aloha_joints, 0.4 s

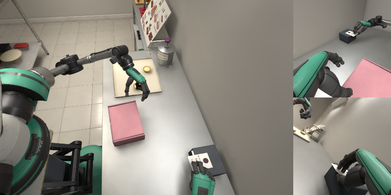R joints 69 27 -40 41 127 -64 -85, 698 -145 80, 29 65 -71, 29 65 71, 9, tips 15 36 124, 23 60 125, 6 59 126, -10 40 66, -21 39 60. L joints 47 58 -20 105 97 -75 13, 497 202 148, -22 -50 -84, -89 45 -4, 68, tips 15 -5 125, 24 -88 125, 7 -88 125, -10 -40 66, -21 -39 59. Torso joints 230. Base. Camera 467 -219 740, 12 56 -82, 99 -16 3
[0.821, 1.007, -0.345, 1.829, 1.694, -1.317, 0.235, 0.71, 0.015, -0.005, 0.125, 0.024, -0.088, 0.125, 0.007, -0.088, 0.125, -0.010, -0.040, 0.066, -0.021, -0.039, 0.059, 1.202, 0.466, -0.690, 0.723, 2.214, -1.121, -1.476, 0.09, 0.015, 0.036, 0.124, 0.023, 0.060, 0.125, 0.006, 0.059, 0.126, -0.010, 0.040, 0.066, -0.021, 0.039, 0.060, 0.230, 0.000, 0.000, 0.000]

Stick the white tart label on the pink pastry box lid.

[0.821, 1.007, -0.345, 1.829, 1.693, -1.318, 0.236, 0.71, 0.015, -0.005, 0.125, 0.024, -0.088, 0.125, 0.006, -0.088, 0.125, -0.010, -0.040, 0.066, -0.021, -0.039, 0.060, 1.202, 0.466, -0.690, 0.722, 2.213, -1.121, -1.476, 0.00, 0.015, 0.042, 0.124, 0.023, 0.054, 0.125, 0.007, 0.060, 0.125, -0.010, 0.040, 0.066, -0.021, 0.039, 0.059, 0.230, 0.000, 0.000, 0.000]
